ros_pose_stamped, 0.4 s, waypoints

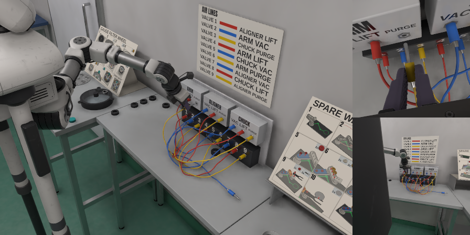R 780 -100 158, 50 -5 -87, -10 -100 0, 13. Camera -101 -963 917, 57 60 -55, 72 -69 -1
pose: {position: {x: 0.7798, y: -0.0996, z: 0.1581}, orientation: {x: 0.965, y: -0.047, z: 0.259, w: 0.011}}
gripper: {position: 0.0126}

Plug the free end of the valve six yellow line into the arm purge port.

pose: {position: {x: 0.7845, y: -0.1011, z: 0.1574}, orientation: {x: 0.965, y: -0.047, z: 0.259, w: 0.011}}
gripper: {position: 0.0004}
